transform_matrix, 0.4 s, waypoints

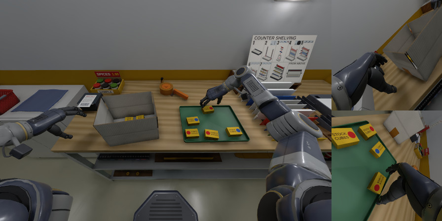R 621 -286 70, 21 -5 -98, -14 99 -9, 91, tips 15 -6 124, 24 100 126, 7 99 126, -10 40 66, -22 40 59. L 383 381 178, 35 -13 -93, -87 32 -38, 84, tips 15 3 125, 21 -96 125, 4 -96 126, -13 -97 122, -28 -97 106. Base. Head 0 47. Camera 113 0 566, 67 0 -74, 0 -100 0
right matrix: -0.967 -0.138 0.215 0.621 -0.153 0.987 -0.054 -0.286 -0.204 -0.085 -0.975 0.070; gripper: 0.091; thumb: 0.015 -0.006 0.124; index: 0.024 0.100 0.126; middle: 0.007 0.099 0.126; ring: -0.010 0.040 0.066; little: -0.022 0.040 0.059
left matrix: -0.344 -0.870 0.353 0.383 -0.939 0.319 -0.130 0.381 0.000 -0.376 -0.927 0.178; gripper: 0.084; thumb: 0.015 0.003 0.125; index: 0.021 -0.096 0.125; middle: 0.004 -0.096 0.126; ring: -0.013 -0.097 0.122; little: -0.028 -0.097 0.106
base: 0.000 0.000 0.000
head: 0.001 0.828

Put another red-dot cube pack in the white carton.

right matrix: -0.967 -0.138 0.215 0.622 -0.153 0.987 -0.054 -0.284 -0.204 -0.085 -0.975 0.070; gripper: 0.090; index: 0.023 0.099 0.125
left matrix: -0.344 -0.870 0.354 0.383 -0.939 0.318 -0.130 0.381 0.000 -0.377 -0.926 0.178; gripper: 0.083; thumb: 0.015 0.002 0.124; index: 0.021 -0.095 0.125; middle: 0.004 -0.096 0.125; ring: -0.012 -0.096 0.122; little: -0.027 -0.097 0.107
